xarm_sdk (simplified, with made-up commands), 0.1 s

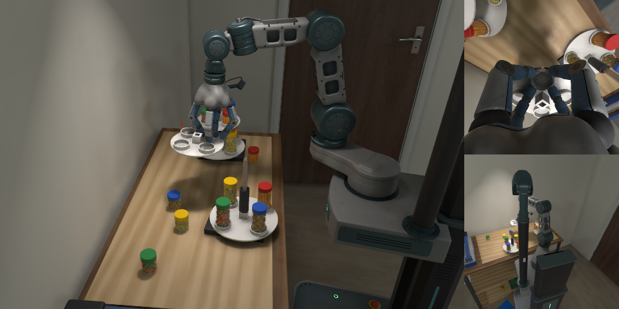R 538 38 227, 3 3 -100, -10 99 3, 41, tips 0 -28 156, 31 0 157, 0 32 157, -29 0 157. Base. Camera 200 1084 806, 22 -83 -51, -96 -26 2
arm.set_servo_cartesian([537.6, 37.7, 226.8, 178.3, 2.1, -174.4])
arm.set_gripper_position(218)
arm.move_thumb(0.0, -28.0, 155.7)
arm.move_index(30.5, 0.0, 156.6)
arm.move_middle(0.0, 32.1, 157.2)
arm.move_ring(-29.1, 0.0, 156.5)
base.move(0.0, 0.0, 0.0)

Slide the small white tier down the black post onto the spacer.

arm.set_servo_cartesian([498.8, 59.3, 260.6, 177.2, 2.7, -174.9])
arm.set_gripper_position(138)
arm.move_thumb(0.0, -11.6, 148.3)
arm.move_index(0.0, 0.0, 141.1)
arm.move_middle(0.0, -0.3, 139.8)
arm.move_ring(0.2, 0.0, 141.0)
base.move(0.1, 0.0, 0.0)
